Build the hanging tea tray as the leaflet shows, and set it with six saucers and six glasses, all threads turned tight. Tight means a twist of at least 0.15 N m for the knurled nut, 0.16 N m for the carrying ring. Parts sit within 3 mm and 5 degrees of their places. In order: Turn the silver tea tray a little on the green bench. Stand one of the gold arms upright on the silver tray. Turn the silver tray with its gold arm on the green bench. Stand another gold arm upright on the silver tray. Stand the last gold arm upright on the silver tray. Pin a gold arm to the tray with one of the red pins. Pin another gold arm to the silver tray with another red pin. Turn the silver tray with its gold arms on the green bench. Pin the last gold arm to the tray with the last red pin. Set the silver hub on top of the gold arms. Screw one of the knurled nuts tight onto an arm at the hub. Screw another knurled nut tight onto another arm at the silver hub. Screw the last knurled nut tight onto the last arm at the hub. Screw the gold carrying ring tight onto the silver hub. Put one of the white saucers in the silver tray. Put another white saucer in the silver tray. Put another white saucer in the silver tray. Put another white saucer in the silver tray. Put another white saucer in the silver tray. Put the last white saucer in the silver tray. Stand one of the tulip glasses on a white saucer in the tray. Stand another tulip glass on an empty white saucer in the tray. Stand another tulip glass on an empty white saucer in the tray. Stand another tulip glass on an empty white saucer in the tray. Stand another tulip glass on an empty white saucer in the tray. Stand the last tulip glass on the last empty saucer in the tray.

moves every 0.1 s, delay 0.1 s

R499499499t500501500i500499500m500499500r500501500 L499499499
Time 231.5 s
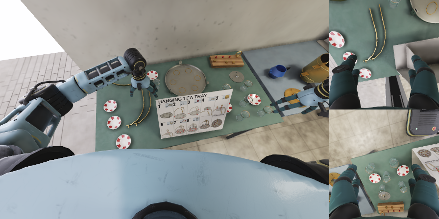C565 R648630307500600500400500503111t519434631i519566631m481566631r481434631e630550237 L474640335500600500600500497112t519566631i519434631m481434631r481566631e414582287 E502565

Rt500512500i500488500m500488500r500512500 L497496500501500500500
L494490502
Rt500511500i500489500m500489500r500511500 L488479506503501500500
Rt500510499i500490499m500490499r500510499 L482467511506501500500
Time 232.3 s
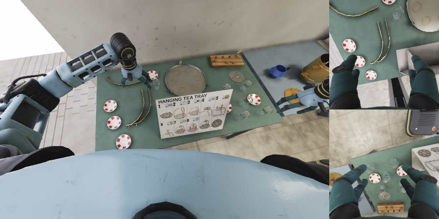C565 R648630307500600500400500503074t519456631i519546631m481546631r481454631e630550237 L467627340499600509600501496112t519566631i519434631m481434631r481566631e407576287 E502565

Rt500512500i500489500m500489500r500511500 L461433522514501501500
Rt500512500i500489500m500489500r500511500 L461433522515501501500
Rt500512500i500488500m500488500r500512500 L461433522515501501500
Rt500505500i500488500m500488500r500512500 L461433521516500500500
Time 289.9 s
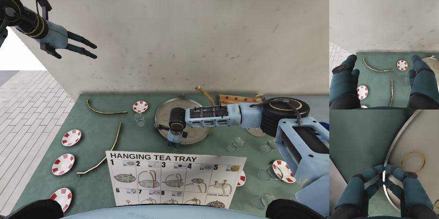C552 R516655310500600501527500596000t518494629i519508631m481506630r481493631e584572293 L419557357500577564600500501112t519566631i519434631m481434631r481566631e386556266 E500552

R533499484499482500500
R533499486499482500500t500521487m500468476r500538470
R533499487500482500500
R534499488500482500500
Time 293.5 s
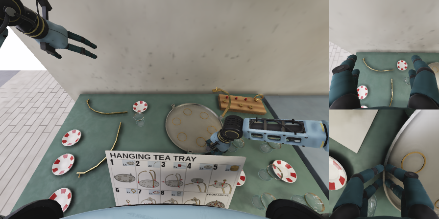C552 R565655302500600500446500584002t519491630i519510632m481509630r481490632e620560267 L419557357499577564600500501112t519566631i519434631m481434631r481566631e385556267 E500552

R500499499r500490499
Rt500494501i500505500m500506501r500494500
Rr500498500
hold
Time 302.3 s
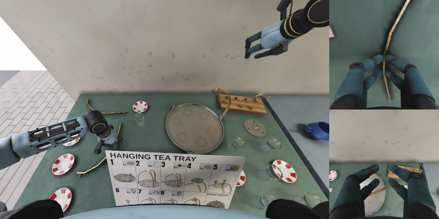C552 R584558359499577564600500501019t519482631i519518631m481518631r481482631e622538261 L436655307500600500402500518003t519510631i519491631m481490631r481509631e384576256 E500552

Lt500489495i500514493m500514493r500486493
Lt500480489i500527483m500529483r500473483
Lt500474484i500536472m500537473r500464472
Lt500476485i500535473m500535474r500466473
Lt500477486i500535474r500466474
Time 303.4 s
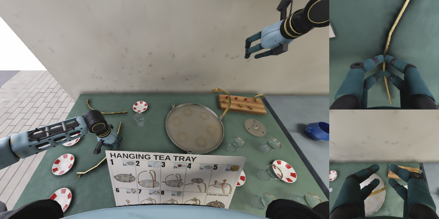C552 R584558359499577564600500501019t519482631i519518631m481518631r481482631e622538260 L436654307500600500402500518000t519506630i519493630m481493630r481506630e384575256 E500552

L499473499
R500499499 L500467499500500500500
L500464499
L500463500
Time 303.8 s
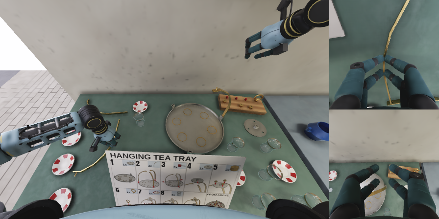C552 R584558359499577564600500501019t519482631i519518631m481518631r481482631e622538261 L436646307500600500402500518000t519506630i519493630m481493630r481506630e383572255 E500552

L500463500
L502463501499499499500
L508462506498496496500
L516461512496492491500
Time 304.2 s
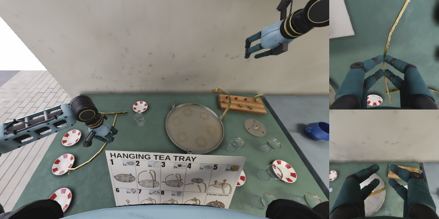C552 R584558359499577564600500501019t519482631i519518631m481518631r481482631e622538261 L436634307501600500402501518000t519506630i519493630m481493630r481506630e381569254 E500552

L526460521493486485500
L535458528491480480500
L543459534489475475500
L548460537488471471500e517506527
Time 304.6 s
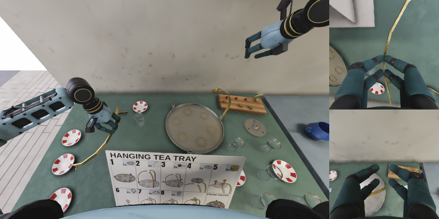C552 R584558359499577564600500501019t519482631i519518631m481518631r481482631e622538261 L443623313514599495401514504000t519506630i519493630m481493630r481506630e383568259 E500552

L549462539487469468500e517507524
L549465539486467467500
L548469538486467467500
L548474537486467467500
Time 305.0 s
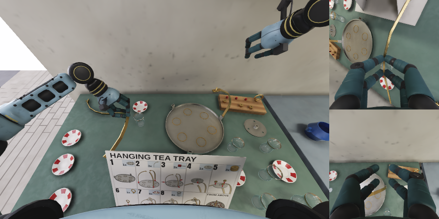C552 R584558359499577564600500501019t519482631i519518631m481518631r481482631e622538260 L462609327552585492419546464000t519507630i519493630m481493630r481506630e389570267 E500552

L548478536487467467500
L547482535487466466500
L546486534487466466500
L546490534486466466500
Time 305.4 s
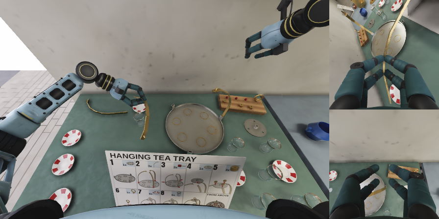C552 R584558359499577564600500501019t519482631i519518631m481518631r481482631e622538260 L478601339580560506458561433000t519507630i519493630m481493630r481506630e394576271 E500552

L546494534486466466500e517527500
L546497533486466466500e520528500
L545501532486466467500
L545505530487466468500
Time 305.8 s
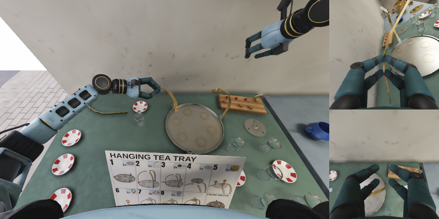C552 R584558359499577564600500501019t519482631i519518631m481518631r481482631e622538260 L494598351590531530509555417000t519507630i519493630m481493630r481506630e399584271 E500552

L543509528487468469500
L540512525489470471500
L533516520491475475500
L526520515493481481500
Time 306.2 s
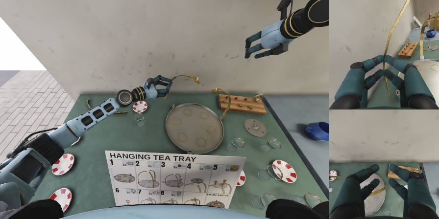C552 R584558359499577564600500501019t519482631i519518631m481518631r481482631e622538260 L507601362581508558553532421000t519507630i519493630m481493630r481506630e409592274 E500552

L516524509496487487500e526514503
L509526504497492493500
L504522501
L501516499
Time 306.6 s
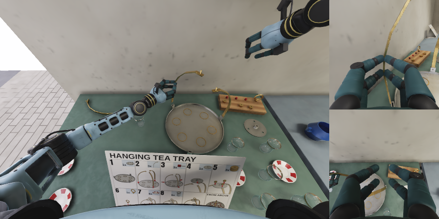C552 R584558359499577564600500501019t519482631i519518631m481518631r481482631e622538260 L513608366573500569567519429000t519507630i519493630m481493630r481506630e417596276 E500552

L500509499
hold
hold
hold
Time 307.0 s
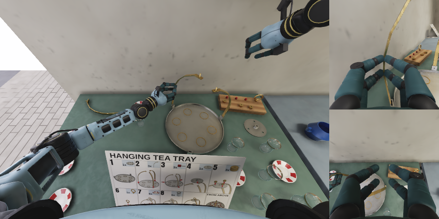C552 R584558359499577564600500501019t519482631i519518631m481518631r481482631e622538260 L513611366572500569568519429000t519507630i519493630m481493630r481506630e418596277 E500552

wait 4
L499498498500500499500
hold
hold
hold
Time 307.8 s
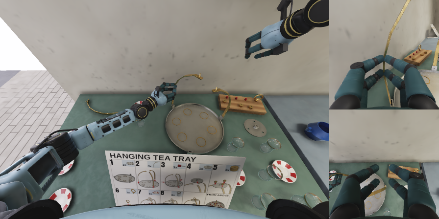C552 R584558359499577564600500501019t519482631i519518631m481518631r481482631e622538260 L513611366572500569568519429000t519507630i519493630m481493630r481506630e418596277 E500552

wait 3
L499498498
Li500534475m500535473
hold
hold
L500500498
L501501498
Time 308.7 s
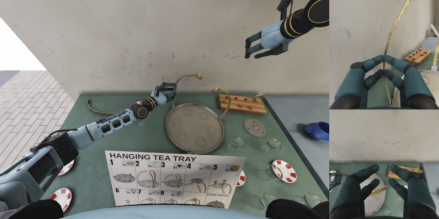C552 R584558359499577564600500501019t519482631i519518631m481518631r481482631e622538260 L513611366572500569568519429000t519507630i519493630m481493630r481506630e418596277 E500552

L501503498
L501503498
hold
hold
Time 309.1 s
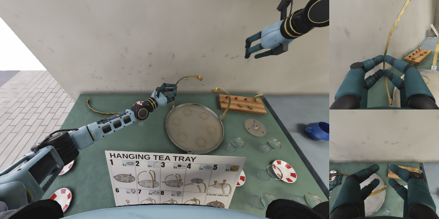C552 R584558359499577564600500501019t519482631i519518631m481518631r481482631e622538260 L513613366572500569568519429000t519507630i519493630m481493630r481506630e418596277 E500552

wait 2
L500500498
L500502498
L500504499
L499505499
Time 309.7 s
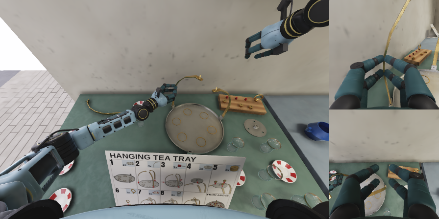C552 R584558359499577564600500501019t519482631i519518631m481518631r481482631e622538260 L513613366572500569568519429000t519507630i519493630m481493630r481506630e419596277 E500552

L499506499
L499506499
L499506499
L499505499
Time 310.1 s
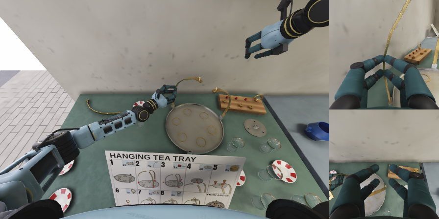C552 R584558359499577564600500501019t519482631i519518631m481518631r481482631e622538260 L513615366572500569568519429000t519507630i519493630m481493630r481506630e419595278 E500552

L499505498
L500506498
L499506499
L499506499
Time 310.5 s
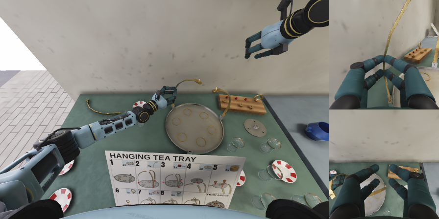C552 R584558359499577564600500501019t519482631i519518631m481518631r481482631e622538260 L513618366572500569568519429000t519507630i519493630m481493630r481506630e419595278 E500552

L500506499
L500506498
L499506499
L499506499
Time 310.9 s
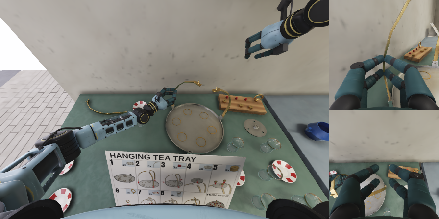C552 R584558359499577564600500501019t519482631i519518631m481518631r481482631e622538260 L513620366572500569568519429000t519507630i519493630m481493630r481506630e420595279 E500552

L499505499
L499505499
L499506499499500499500
L499506499
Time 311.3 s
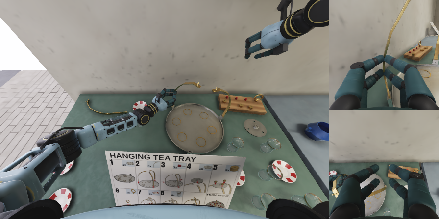C552 R584558359499577564600500501019t519482631i519518631m481518631r481482631e622538260 L513622366572500569568519429000t519507630i519493630m481493630r481506630e421595279 E500552

L500505498
hold
hold
L499501499
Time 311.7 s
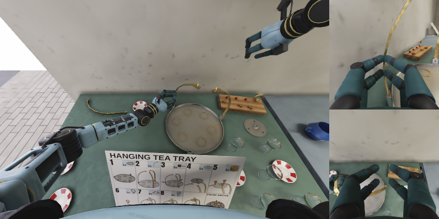C552 R584558359499577564600500501019t519482631i519518631m481518631r481482631e622538260 L514624366572500569568518429000t519507630i519493630m481493630r481506630e422595280 E500552

hold
hold
L499499499
hold
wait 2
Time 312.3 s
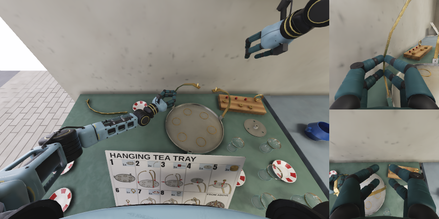C552 R584558359499577564600500501019t519482631i519518631m481518631r481482631e622538260 L513624366572500569568518429000t519507630i519493630m481493630r481506630e422595280 E500552

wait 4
Lt500479488i500532477m500534474r500468476
Lt500489495i500517491m500518490r500483491
Lt500501500i500499500m500499500r500501500
Lt500502500i500498500m500498500r500502500
Lt500504500i500496500m500496500r500504500
Lt500507500i500493500m500493500r500508500
Lt500509500i500492500m500492500r500509500
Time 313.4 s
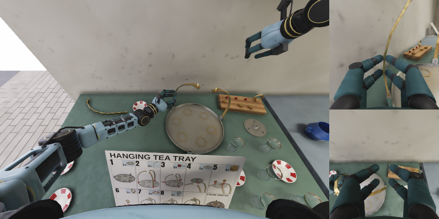C552 R584558359499577564600500501019t519482631i519518631m481518631r481482631e622538260 L513624366572500569568518429004t519510630i519490630m481489630r481510630e422595280 E500552

Lt500506501i500494501m500495501r500506501
Lt500502501
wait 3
Rt500499500i500501500m500501500
Rr500499500 L497500496
L494501493
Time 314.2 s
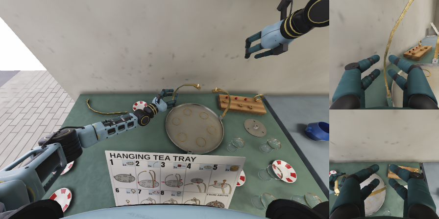C552 R584558359499577564600500501020t519482631i519518631m481518631r481482631e622538260 L513624366572500569568518429017t519517631i519483631m481483631r481517631e422595280 E500552

L490500489
L486497486501500500500
L483492483
L480487483501500501500
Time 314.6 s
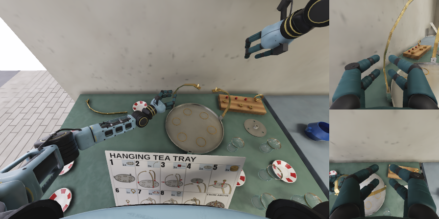C552 R584558359499577564600500501021t519481631i519519631m481519631r481481631e622538260 L511624364572500569568518429017t519517631i519483631m481483631r481517631e419595277 E500552

L478479487502501505500
L476472493503503511500
L471464502504506520500e473490488
L463459509505508528500e475490489
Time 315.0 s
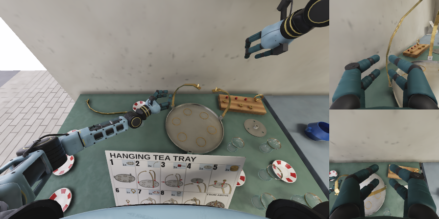C552 R584558359499577564600500501021t519481631i519519631m481519631r481481631e622538260 L504619360572503569567522429017t519517631i519483631m481483631r481517631e410595272 E500552

L453455514505508536500e474478496
L444453516505507540500e471463505
L438451516505505541500e470452509
L434451514503502540500
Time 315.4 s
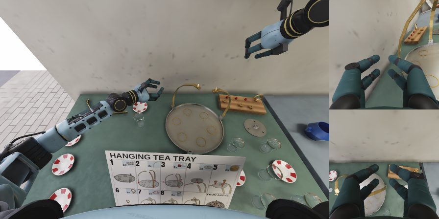C552 R584558359499577564600500501021t519481631i519519631m481519631r481481631e622538260 L491606363573526563548547426017t519517631i519483631m481483631r481517631e401589270 E500552

L432452510502499537500
L432452506501497535500
L432452502500495532500
L432451498499494530500
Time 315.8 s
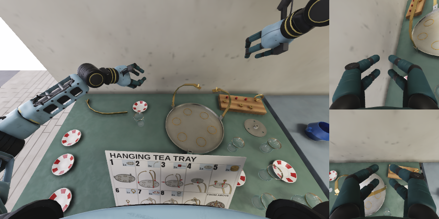C552 R584557359499577564600500501021t519481631i519519631m481519631r481481631e622538260 L469591367557552564523564427017t519517631i519483631m481483631r481517631e393574271 E500552

L432452494498492528500
L433452490497491526500
L434452485497489524500
L435453482496489522500e491471492
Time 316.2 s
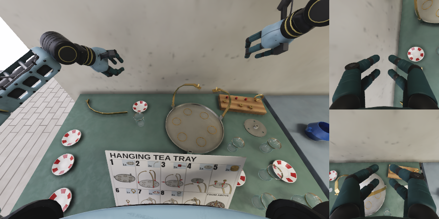C552 R584557359499577564600500501021t519481631i519519631m481519631r481481631e622538260 L447577366533567566507568427017t519517631i519483631m481483631r481517631e388563269 E500552

L441457480496489519500e491474490
L448462481496490516500
L460471484497491512500
L472479488498493508500
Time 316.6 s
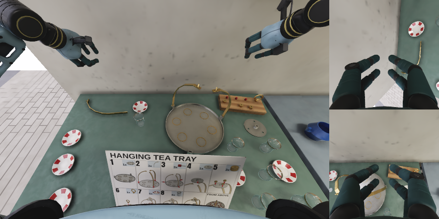C552 R584558359499577564600500501021t519481631i519519631m481519631r481481631e622538260 L429564361511574566501567425017t519517631i519483631m481483631r481517631e385555265 E500552

L484488493498496505500
hold
hold
hold
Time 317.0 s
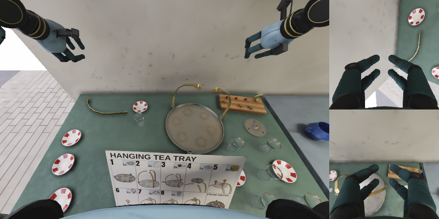C552 R584558359499577564600500501021t519481631i519519631m481519631r481481631e622538261 L419558357500576564500564424017t519517631i519483631m481483631r481517631e384552264 E500552

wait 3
L501500499
hold
hold
L500500499
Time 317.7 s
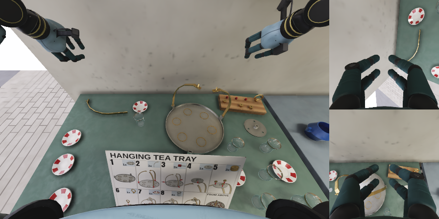C552 R584558359499577564600500501021t519481631i519519631m481519631r481481631e622538260 L419558357499577564500564423017t519517631i519483631m481483631r481517631e384552265 E500552

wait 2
B501503503
B503512510
B506525521
R494498500500500499500 B510537533
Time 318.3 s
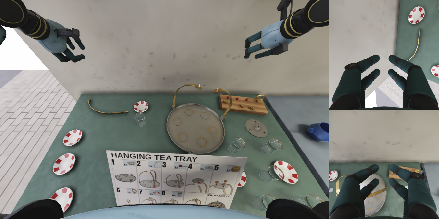C552 R584558359499576564600501501021t519481631i519519631m481519631r481481631e621538261 L419557357499577564500564423017t519517631i519483631m481483631r481517631e383552265 E500552

B512548543
B513556549
B514561552
B515562554
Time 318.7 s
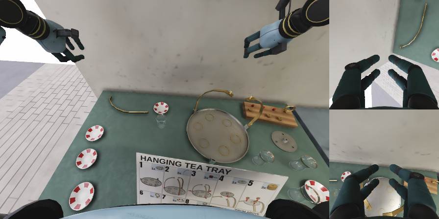C552 R584558359499577564600500501021t519481631i519519631m481519631r481481631e621538261 L419558357499577564500564423017t519517631i519483631m481483631r481517631e383552264 E500552

L502498497501500500500 B514561553
B513556549
B511548542
B509537533
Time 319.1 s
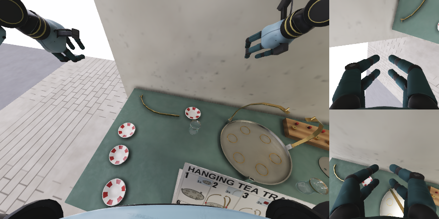C552 R584557359500577564600500501021t519481631i519519631m481519631r481481631e623538260 L420558357500576564500564424017t519517631i519483631m481483631r481517631e385552264 E500552

B506525522
B503512511
hold
hold
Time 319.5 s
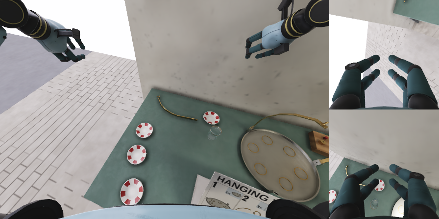C552 R585557359500577564600499501021t519481631i519519631m481519631r481481631e624538260 L420558357500576565500565424017t519517631i519483631m481483631r481517631e386552264 E500552

hold
hold
hold
hold
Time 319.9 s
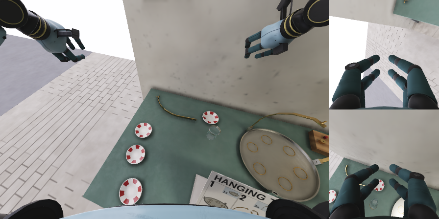C552 R584558359499577564600500501021t519481631i519519631m481519631r481481631e622538261 L419558357499576565500565424017t519517631i519483631m481483631r481517631e384552264 E500552

hold
hold
R495500499499497499500
R487502499497494498500
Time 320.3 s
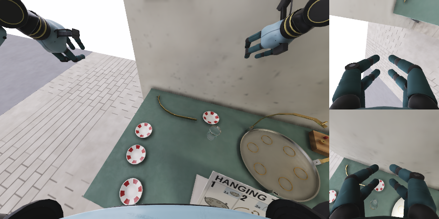C552 R584557359499577564600500501021t519481631i519519631m481519631r481481631e622538261 L419558357499576565500565424017t519517631i519483631m481483631r481517631e384552264 E500552

R476508499494489496500
R467517498491485494500
R458529498489480493500
R452540498487478492500
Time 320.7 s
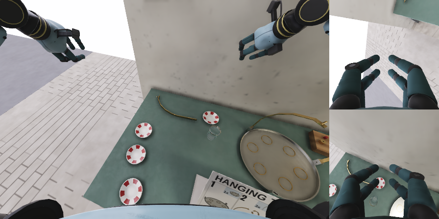C552 R580559359497579561600497509021t519481631i519519631m481519631r481481631e620537264 L419558357499576565500565424017t519517631i519483631m481483631r481517631e384552264 E500552

R450549498486477492500
R450554498486477492500e476502532
R451558498487477492500
R452559498488477492500
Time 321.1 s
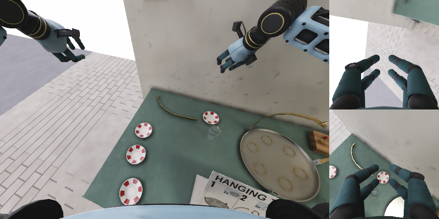C552 R562575358491589545593491536021t519481631i519519631m481519631r481481631e614538273 L420558357499576565500565424017t519517631i519483631m481483631r481517631e384552264 E500552

R453560498488478493500
R454561498488478493500
R454561498488479493500e459517534
R455561498488479493500e455519532
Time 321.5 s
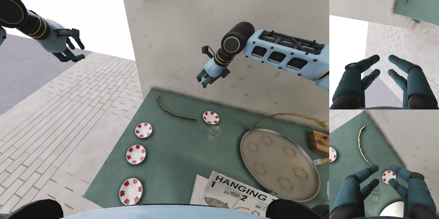C552 R547594358490595530580490559021t519481631i519519631m481519631r481481631e604541284 L420558357499576565500565424017t519517631i519483631m481483631r481517631e384552264 E500552

R455562498489479493500e451524530
R456562498489479493500e447529527
R457562498490480493500e443531523
R459561498490481494500e439533518
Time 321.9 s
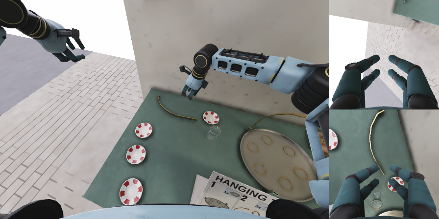C552 R534612357493598516565493576021t519481631i519519631m481519631r481481631e589548294 L420558357499576565500565424017t519517631i519483631m481483631r481517631e384552264 E500552

R465558498492484495500
R472553498494487496500
R482546498496491497500
R490537499
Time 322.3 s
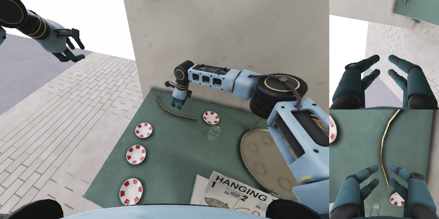C552 R520634356498600502546499589021t519481631i519519631m481519631r481481631e570559299 L420558357499576565500565424017t519517631i519483631m481483631r481517631e385552264 E500552

R496526499
R499517499501499500500
R500509499
R501504499
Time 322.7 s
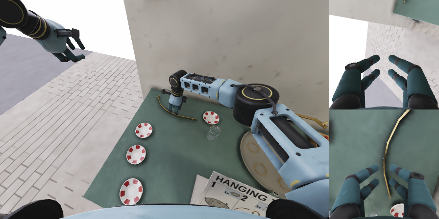C552 R517645356500600500542501591021t519481631i519519631m481519631r481481631e563565298 L420558357499576565500565424017t519517631i519483631m481483631r481517631e384552264 E500552

hold
hold
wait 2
R501499499
hold
